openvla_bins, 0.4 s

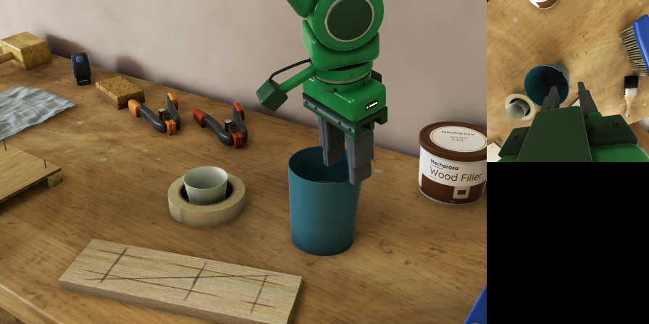R 129 1 758, 15 78 60, 53 45 -72, 38. Camera 531, -3 -87 -50

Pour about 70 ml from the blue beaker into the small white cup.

133 156 151 128 128 128 104
